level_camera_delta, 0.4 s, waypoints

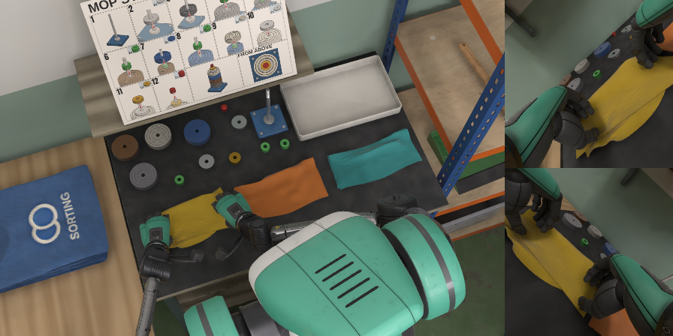R -140 1689 616, -15 97 20, -57 -25 78, 26, tips 15 26 124, 21 68 125, 4 67 125, -12 68 121, -28 70 109. L -298 1688 572, -4 97 24, 15 24 -96, 24, tips 15 -28 124, 21 -67 125, 4 -67 125, -13 -68 122, -28 -70 109. Base. Camera 1709, -4 91 41, 100 4 0

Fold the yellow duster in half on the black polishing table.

R505502499500500500505t498495501i500501501m500500500r500500500l500500500 L508503497500500500508t502507501i500500500m500501500r500500500l500500500 B500500500
